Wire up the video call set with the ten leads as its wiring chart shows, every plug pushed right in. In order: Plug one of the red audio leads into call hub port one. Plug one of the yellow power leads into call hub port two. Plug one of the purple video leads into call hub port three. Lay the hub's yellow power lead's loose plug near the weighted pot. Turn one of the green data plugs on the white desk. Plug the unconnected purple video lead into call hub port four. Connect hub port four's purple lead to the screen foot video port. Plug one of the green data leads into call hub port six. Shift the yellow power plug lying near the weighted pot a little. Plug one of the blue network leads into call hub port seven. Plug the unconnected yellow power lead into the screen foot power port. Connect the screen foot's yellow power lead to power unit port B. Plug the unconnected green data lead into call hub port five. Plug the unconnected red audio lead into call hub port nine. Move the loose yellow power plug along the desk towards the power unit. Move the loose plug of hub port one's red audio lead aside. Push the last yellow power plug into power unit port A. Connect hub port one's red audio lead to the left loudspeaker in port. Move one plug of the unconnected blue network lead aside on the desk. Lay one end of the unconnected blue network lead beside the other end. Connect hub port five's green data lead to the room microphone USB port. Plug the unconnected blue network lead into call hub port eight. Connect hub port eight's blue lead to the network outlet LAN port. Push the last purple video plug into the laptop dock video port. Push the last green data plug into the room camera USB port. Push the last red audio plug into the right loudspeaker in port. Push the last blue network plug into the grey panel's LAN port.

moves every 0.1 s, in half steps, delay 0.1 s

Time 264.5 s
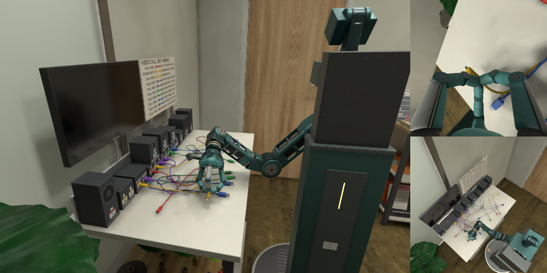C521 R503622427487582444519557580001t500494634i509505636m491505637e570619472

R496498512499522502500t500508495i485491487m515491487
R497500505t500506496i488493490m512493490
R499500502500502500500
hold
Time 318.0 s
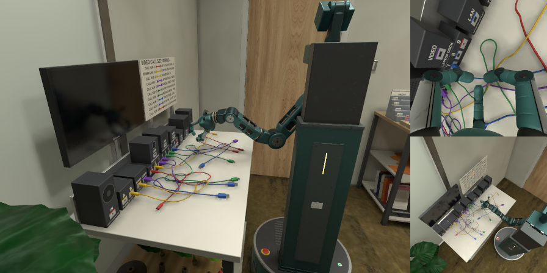C521 R488613548445580524578559481021t500481637i516509636m484509637e591610531

B570500501
B569500501
B567500500
B565500500
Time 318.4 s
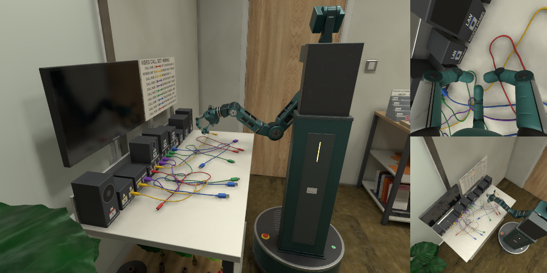C521 R495613578445580524578559481021t500481637i516509636m484509637e598610561

B561500500
B557500501
B552500501
B545500500
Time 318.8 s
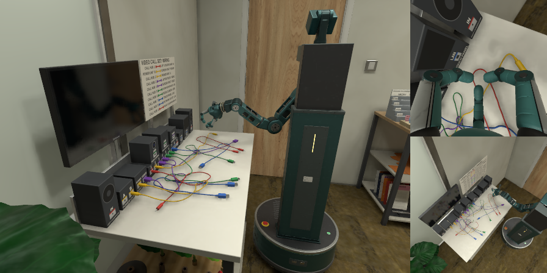C521 R501613604445580524578559481021t500481637i516509636m484509637e604610587

B537500500
B529500500
B520500500
B511500500
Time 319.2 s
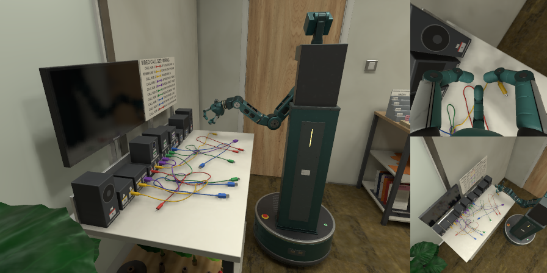C521 R505613621445580524578559481021t500481637i516509636m484509637e608610604

hold
hold
hold
hold
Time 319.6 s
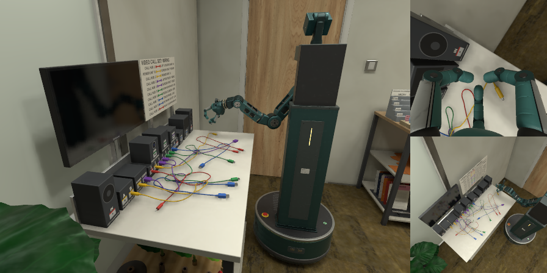C521 R505613623445580524578559482021t500481637i516509636m484509637e608610607

hold
hold
hold
R502498496492502503500
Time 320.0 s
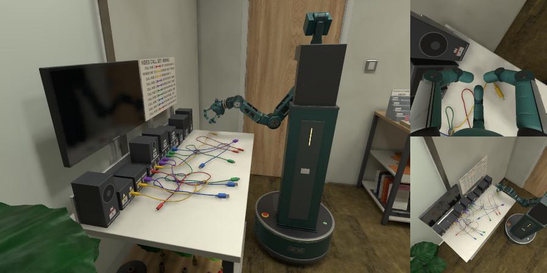C521 R505613623445580524578559481021t500481637i516509636m484509637e608610607

R505498494482504504500
R509498491470506507500
R511498488460508509500
R513498484453510509500
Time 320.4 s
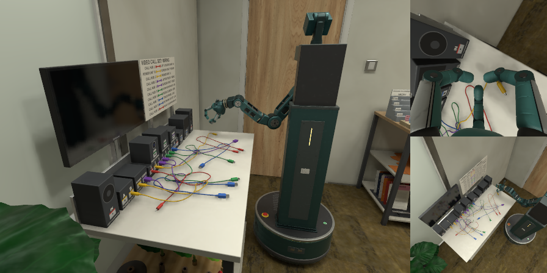C521 R506613621443581515576559472021t500481637i516509636m484509637e609610607

R514500482448510509500
R514500482447510507500
R513500480448510505500
R513502480446510504500
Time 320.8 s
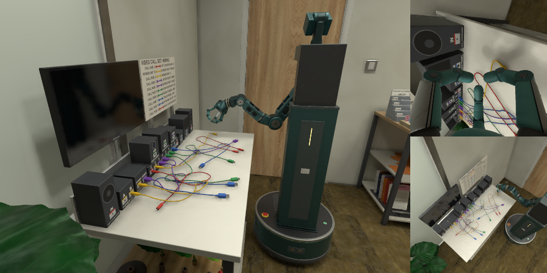C521 R509612617438577489569548445021t500481637i516509636m484509637e612612610

R513500480445512503500
R514500482446512500500
R514502480449512499500
R514502480447512498500
